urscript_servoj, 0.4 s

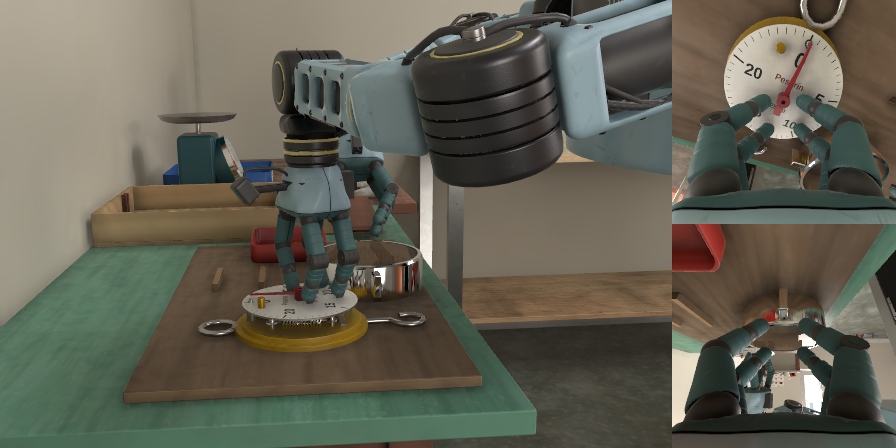R joints 98 85 -114 123 -63 56 23, 368 -209 82, -1 62 -79, -100 -1 0, 30, tips 19 -23 131, 19 23 131, -19 23 131, -19 -23 131. L joints 73 17 -81 93 -106 95 8, 442 7 60, 0 0 -100, 40 -92 0, 25, tips 19 20 131, 19 -21 131, -19 -19 131, -19 19 131. Torso joints 652. Base. Camera 472 781 290, -7 -98 -21, -100 7 -2
servoj([1.7084, 1.4852, -1.9962, 2.1493, -1.0969, 0.9688, 0.4004]) # right
rq_move(186) # right
set_thumb([0.019, -0.023, 0.131]) # right
set_index([0.019, 0.023, 0.131]) # right
set_middle([-0.019, 0.023, 0.131]) # right
set_ring([-0.019, -0.023, 0.131]) # right
servoj([1.2723, 0.3053, -1.4116, 1.6272, -1.8520, 1.6528, 0.1320]) # left
rq_move(198) # left
set_thumb([0.019, 0.020, 0.131]) # left
set_index([0.019, -0.021, 0.131]) # left
set_middle([-0.019, -0.019, 0.131]) # left
set_ring([-0.019, 0.019, 0.131]) # left
set_torso([0.652])
set_base([0.000, 0.000, 0.0000])

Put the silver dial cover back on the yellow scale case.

servoj([1.3133, 0.2968, -1.3619, 1.6374, -1.7900, 1.7124, 0.1881]) # left
rq_move(188) # left
set_thumb([0.019, 0.023, 0.131]) # left
set_index([0.019, -0.023, 0.131]) # left
set_middle([-0.019, -0.023, 0.131]) # left
set_ring([-0.019, 0.023, 0.131]) # left
set_base([0.000, 0.000, -0.0001])
